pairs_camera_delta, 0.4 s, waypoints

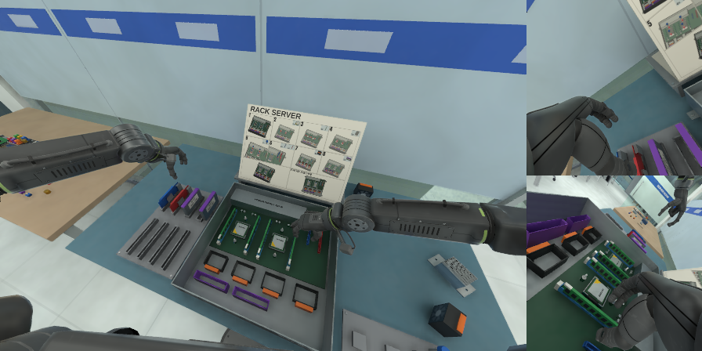R 135 195 566, 1 69 72, -93 -26 26, 38, tips 13 14 105, 20 65 106, 5 65 105, -9 34 55, -18 33 50. L -290 -23 605, 0 69 72, -8 72 -69, 58, tips 13 -4 105, 20 -75 105, 6 -74 105, -8 -34 56, -18 -33 50. Base. Camera 637, 0 -69 -72

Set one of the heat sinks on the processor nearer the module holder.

R: position x=+145 y=-53 z=+17 rotation rx=-0.2 ry=+8.8 rz=+9.5 grip=+32 thumb thumb_x=+0 thumb_y=-16 thumb_z=+0 index index_x=+0 index_y=+15 index_z=+0 middle middle_x=+0 middle_y=+15 middle_z=+0 ring ring_x=+0 ring_y=+0 ring_z=+0 little little_x=+0 little_y=+0 little_z=+0 | L: position x=+1 y=+0 z=-1 grip=+1 thumb thumb_x=+0 thumb_y=+0 thumb_z=+0 index index_x=+0 index_y=+0 index_z=+0 middle middle_x=+0 middle_y=+0 middle_z=+0 ring ring_x=+0 ring_y=+0 ring_z=+0 little little_x=+0 little_y=+0 little_z=+0 | base forward=+0 left=+0 turn_left=+0.0
